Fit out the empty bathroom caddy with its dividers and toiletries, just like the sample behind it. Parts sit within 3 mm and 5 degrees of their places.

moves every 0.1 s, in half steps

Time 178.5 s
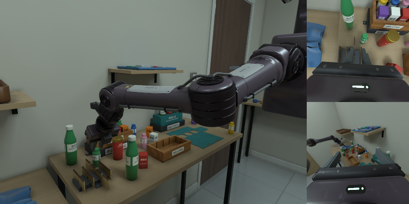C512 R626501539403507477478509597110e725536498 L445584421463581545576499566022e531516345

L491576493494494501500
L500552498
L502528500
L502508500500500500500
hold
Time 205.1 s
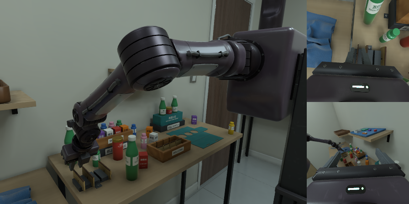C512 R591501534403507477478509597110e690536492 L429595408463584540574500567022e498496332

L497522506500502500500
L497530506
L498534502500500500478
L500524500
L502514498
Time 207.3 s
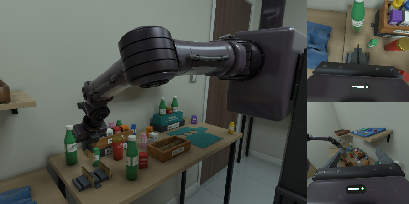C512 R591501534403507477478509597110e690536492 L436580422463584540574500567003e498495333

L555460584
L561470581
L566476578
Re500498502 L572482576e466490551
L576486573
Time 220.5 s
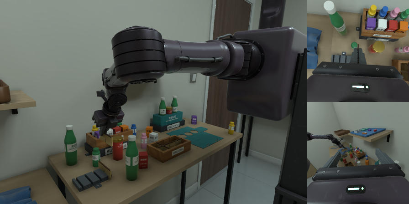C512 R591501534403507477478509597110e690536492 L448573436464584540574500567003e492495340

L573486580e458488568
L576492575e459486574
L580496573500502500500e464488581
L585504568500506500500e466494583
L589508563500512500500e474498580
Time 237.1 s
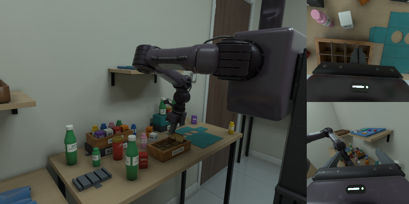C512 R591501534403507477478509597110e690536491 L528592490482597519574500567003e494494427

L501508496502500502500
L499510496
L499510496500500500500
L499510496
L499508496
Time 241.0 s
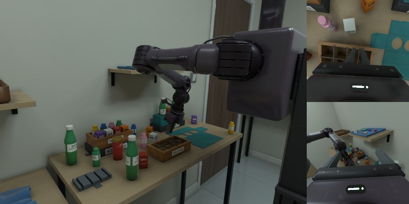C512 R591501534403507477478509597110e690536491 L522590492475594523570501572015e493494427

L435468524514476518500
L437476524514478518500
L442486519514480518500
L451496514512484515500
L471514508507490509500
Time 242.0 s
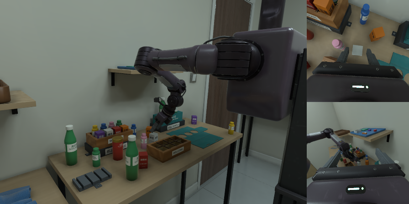C512 R591501534403507477478509597110e690536491 L504590500453584528552500585055e495496430

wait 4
L502498498
hold
hold
hold
L494510499500504500497e500498502
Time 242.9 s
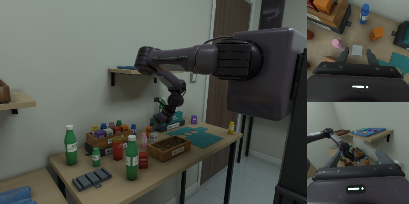C512 R591501534403507477478509597110e690536491 L504590500453584529552500585055e495496430

L490524501500506500496
L490532503
L492534501500502498500
L496526499
L499516496502502500497
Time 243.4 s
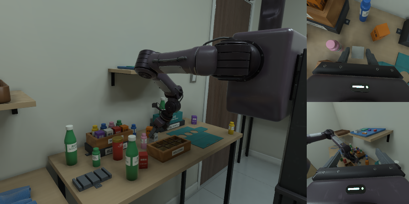C512 R591501534403507477478509597110e690536492 L502598501455584530555500584048e496499430

hold
L499500496500500500497
L500498498
L500498498500500500497
hold
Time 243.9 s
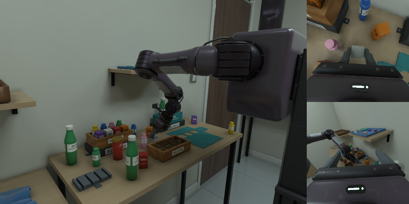C512 R591501534403507477478509597110e690536492 L502599501455584530555500583042e496499430

L500498498500500500497
hold
L501498496500500500497
hold
L500500498502500500497
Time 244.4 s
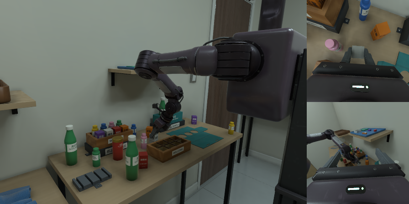C512 R591501534403507477478509597110e690536492 L502599501455584530555500583036e496499430

hold
L499498496500500500500
hold
hold
L502482498
L503462494
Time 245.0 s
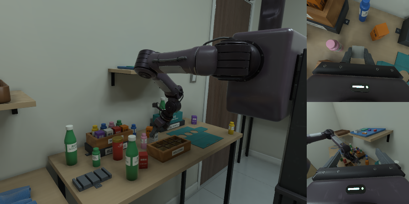C512 R591501534403507477478509597110e690536492 L502596501455584530555500583036e495499429

L508440483500502500500
L516426470500506500500
L528424452500510500500
L538434435500514500500e482454470
L547450426500518500500e489448473
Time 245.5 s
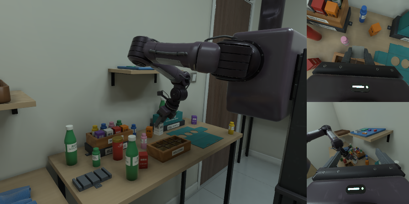C512 R591501534403507477478509597110e690536492 L510578489458584535563500578036e490488422

L550468419500518500500e496450480
L552488417500518500500e498468486
L548506421498516500500e506472499
L537526439498512500500e510490513
L522536463500508500500e503512512
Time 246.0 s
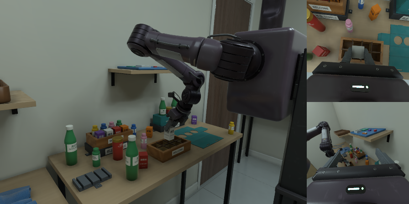C512 R591501534403507477478509597110e690536492 L522579470463584540573500568036e490479420

L510534481
L503520494
L501508496
hold
hold
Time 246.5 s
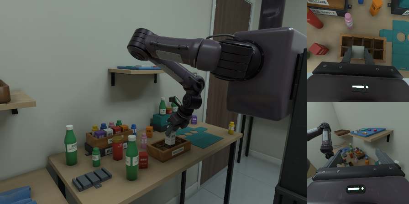C512 R591501534403507477478509597110e690536491 L523583469463584540574500567036e491482421

L500500498
hold
L499512496
L499526496
L501536496
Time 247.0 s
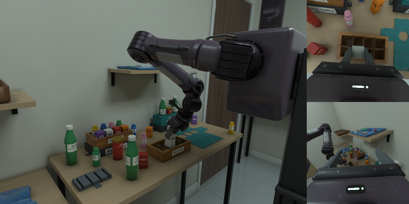C512 R591501534403507477478509597110e690536491 L523587469463584540574500567036e490484422

L500540498
L501538496
L499528496
L500518498
L502512498
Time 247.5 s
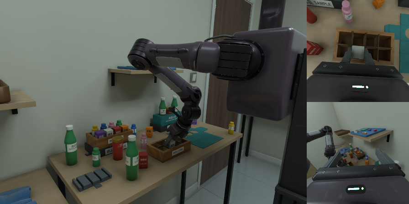C512 R591501534403507477478509597110e690536491 L523596469463584540574500567036e491490423

hold
hold
hold
L500498498500500500510
hold
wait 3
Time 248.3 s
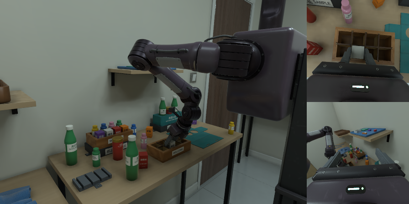C512 R591501534403507477478509597110e690536491 L523596469463584540574500567046e491491423

hold
L499490496
L499474496
L497462506500504500500
L489458522502512500500e492460481
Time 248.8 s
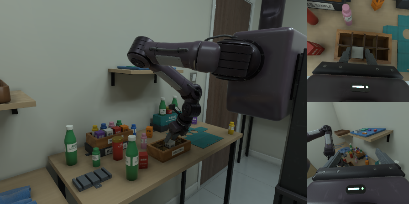C512 R591501534403507477478509597110e690536491 L522591470464584541575500566046e490488422

L479464541504520501509
L472474562504530501500e475480445
L467484573504536499500e467506434
L463486575506538501500e470522437
L463490575506538501500e483514458
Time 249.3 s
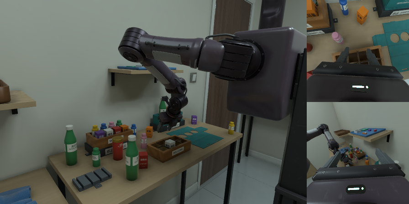C512 R591501534403507477478509597110e690535491 L515585487476582552590499543055e484484408

L465492575506538501500e489520473
L465492577506538501500e492524487
L465496575506538499500e498516500
L465498573508538499500e504508514
L465498571508538501500e510506529
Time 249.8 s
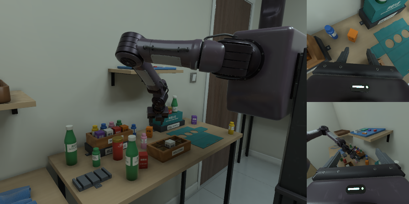C512 R591501534403507477478509597110e690535491 L505583508496579561600499509055e483488406

L467502571506536501500
L469502571504536501500
L475512556504530501500
L482522536504520501500
L490528515502510500500
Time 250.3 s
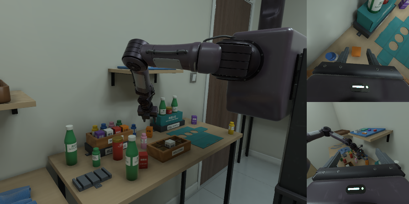C512 R591501534403507477478510597110e690536491 L498586525512577563598500481055e487492417

L496522502
L499514496
hold
hold
hold
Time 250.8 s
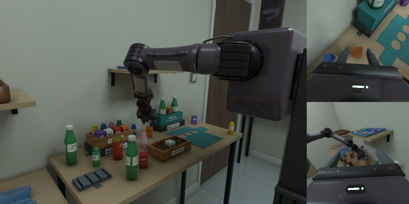C512 R591501534403507477478509597110e690536491 L497590526514576563598500478055e488495418

L500510502500498500497
L501524506500496500496
L503532506
L502534502502498500500
L500526498502498500497
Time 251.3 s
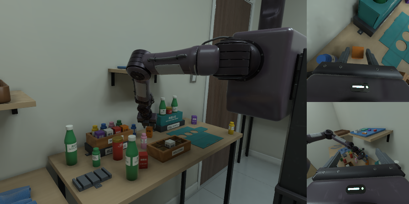C512 R591501534403507477478509597110e690536491 L497598528513576564598500480048e489500421

L499516496
L500504498500500500497
hold
L500498498500500500497
hold
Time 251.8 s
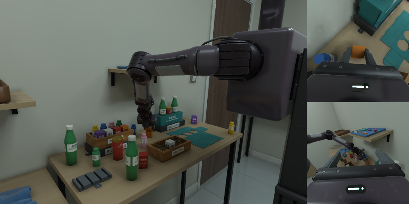C512 R591501534403507477478509597110e690536491 L497599528513576564598500480042e490501421

L501498496500500500497
hold
L499498496500500500497
hold
L500498498502500500497
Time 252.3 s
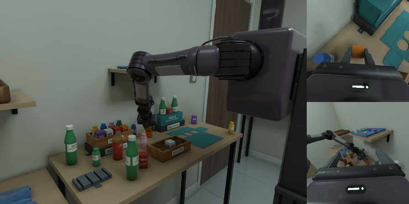C512 R591501534403507477478509597110e690536491 L497599528513576564598500480037e490501421

hold
L500498498500500500500
hold
L499496496
L501482494
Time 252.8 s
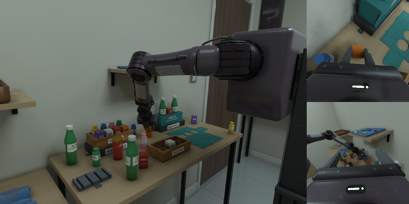C512 R591501534403507477478509597110e690536491 L497598528513576564598500480036e490501421

L501468490500502500500
L506454467500508500500
L513448440500514500500
L522450419502520500500e466468426
L531454411502524500500e469482417
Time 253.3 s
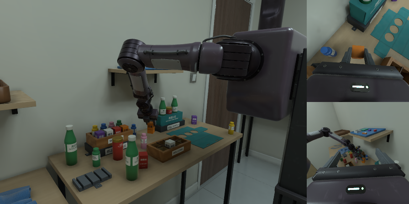C512 R591501534403507477478509597110e690536491 L501586514520576562595500469036e483492409

L541460412500528500500
L552466417500530498500
L565472423500530498500e489488443
L576476428500530500500e494496456
L585480439500530500500e496492472
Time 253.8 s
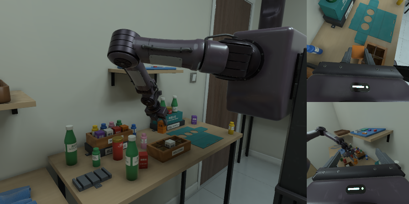C512 R591501534403507477478509597110e690536491 L518578493536576555583500444036e479488391

L592486448500530500500
L596494462500528500500
L593506472498526500500
L576518482498520498500
L551526489500512498500
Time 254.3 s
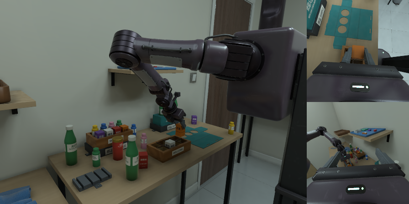C512 R591501534403507477478509597110e690536491 L541580486548576544569500427036e480488394

L523524493502506500500
L505516495
L499508496
hold
hold
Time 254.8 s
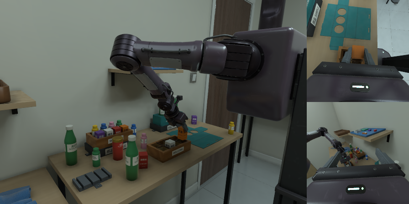C512 R591501534403507477478509597110e690536491 L543583485548576544567500426036e480490397

hold
L498510498
L496526497
L497538494
L499542496500500500500
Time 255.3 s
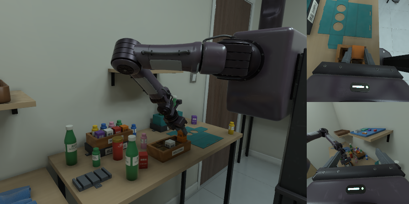C512 R591501534403507477478509597110e690536491 L542590485548576544567500426036e480493398

L502536498
L500528498
L499518496e502520504
Re501498504 L499510496e499520496
L499504496
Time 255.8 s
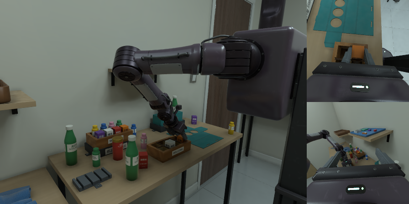C512 R591502534403507477478509597110e690535491 L542596485548576544567500426036e481499399

hold
hold
hold
L500500498500500500510
hold
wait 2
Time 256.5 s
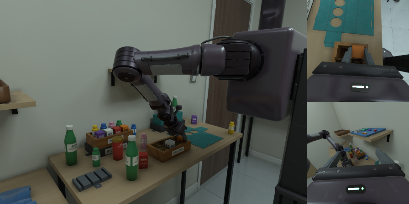C512 R591501534403507477478509597110e690536492 L542596485548576544567500426043e481499399

hold
hold
L499496496
L499482496
L498464496
L491450489496496501500
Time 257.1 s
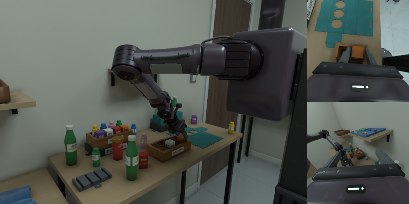C512 R591501534403507477478509597110e690536491 L542592485548576544567500426046e480497397

L479446480492488503509
L464454468487480506500
L450464456483474506500
L445474450481472506500
L445482448479472507500
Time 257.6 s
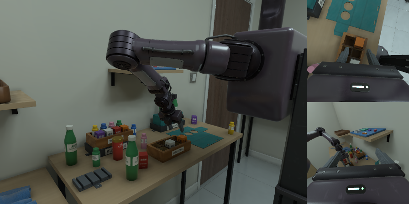C512 R591501534403507477478509597110e690536491 L531581476536583542581494441055e479489385

L445488450479472507500e502476467
L445490450481472506500e504476471
L445492448481470508500
L445494448479470509500
L445496448479472507500
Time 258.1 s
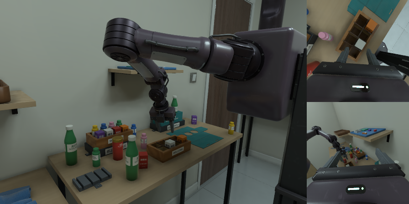C512 R591501534403507477478509597110e690536491 L516578463519593532594492467055e480483375

L445498448479472507500
L445500448479472509500
L445504447479470509500
L447506448481470506500
L447510448481472506500
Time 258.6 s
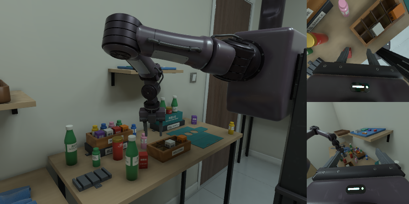C512 R591501534403507477478509597110e690536491 L501579449506598518600494496055e481482370

L449518450481474506500e500510500
L456528455483476506500e497514504
L472542469489484505500e496520513
L488550485494492503500e494528515
L497540492e496526513
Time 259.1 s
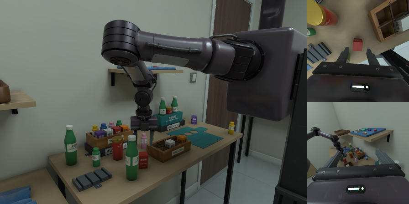C512 R591501534403507477478509597110e690535491 L491588440500600505599499515055e480487370

Re499500504 L500522498e497514508
hold
L502500498
hold
hold
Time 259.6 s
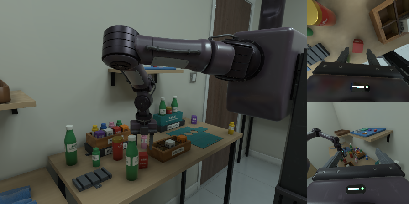C512 R591501534403507477478509597110e690536492 L491591440500600505599499515055e480489371

hold
hold
hold
L502500500
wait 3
L500512502500500500497
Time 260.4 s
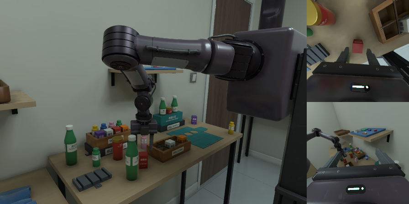C512 R591501534403507477478509597110e690536492 L491592440500600505599499515055e480489371

L499524508500500500496
L499532508
L501534504500500502497
L500528500
L500516498500500500497
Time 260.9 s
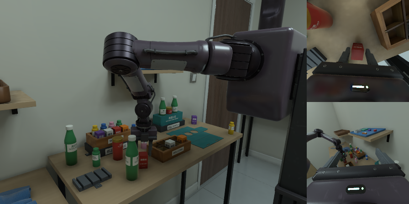C512 R591501534403507477478509597110e690536492 L491600442499600504599500515045e479492376

hold
L502500498502500500497
hold
L500498498500500500497
hold
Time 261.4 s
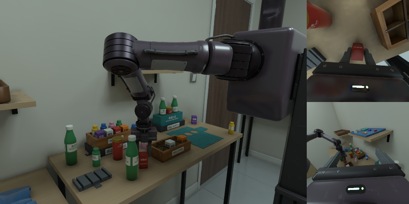C512 R591501534403507477478509597110e690536492 L491600442500600505599500515039e479493376

L500498498500500500497
hold
L500500498500500500497
hold
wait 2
L502484498
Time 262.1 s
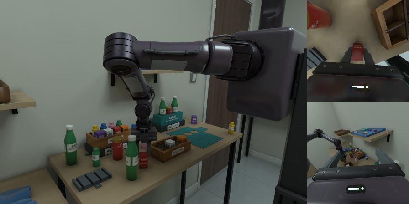C512 R591501534403507477478509597110e690536492 L491600442500600504599500515036e479492376

L502466498
L502444498
L506428501500504500500
L522430515500514500500
L538442529500524500500e501470536
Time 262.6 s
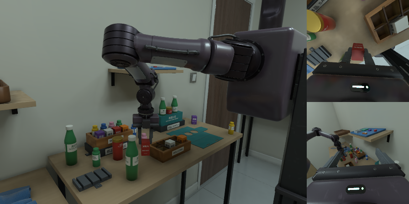C512 R591501533403507477478509597110e690536492 L494584444500600505600500508036e479487373

L547456538500532500500
L552466542500534500500
L554472544500534500500
L554476542500534500500
L554480542500534500500
